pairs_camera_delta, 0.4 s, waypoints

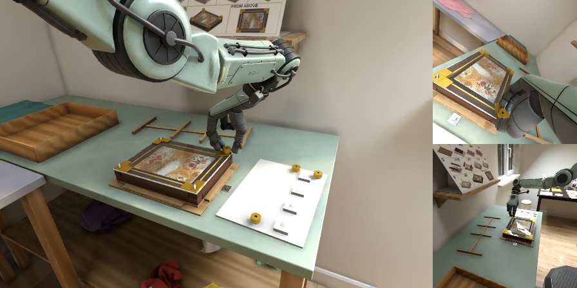R 29 4 720, 4 89 46, -86 -21 47, 28, tips 19 33 149, 30 80 150, 8 79 150, -13 48 77. Base. Camera 411, -3 -89 -46

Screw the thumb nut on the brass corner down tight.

position x=+0 y=-36 z=+9 rotation rx=+2.7 ry=+11.2 rz=+9.2 grip=-1 thumb thumb_x=+0 thumb_y=+1 thumb_z=+0 index index_x=+0 index_y=+0 index_z=+0 middle middle_x=+0 middle_y=+0 middle_z=+0 ring ring_x=+0 ring_y=+1 ring_z=+3 | base forward=+0 left=+0 turn_left=+0.0
